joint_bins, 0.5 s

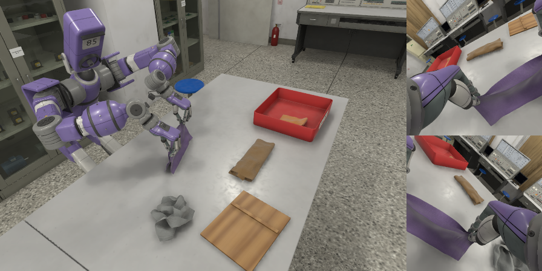R joints 131 34 -84 84 76 -65 30, 662 -82 907, 1 1 -100, 91 41 1, 0, tips 15 35 125, 22 49 125, 4 47 125, -13 47 122. L joints 152 33 -109 108 72 -84 99, 577 109 906, 1 1 -100, -92 -40 -1, 0, tips 14 -36 125, 21 -50 126, 4 -49 125, -12 -47 121. Torso joints 262. Base. Camera 1199 -678 1543, -44 68 -59, 85 52 -4

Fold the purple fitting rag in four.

125 83 141 38 178 138 13 0 128 128 128 128 128 128 128 128 128 128 128 128 130 111 128 117 138 92 178 1 128 128 128 128 128 128 128 128 128 128 128 128 128 128 128 128
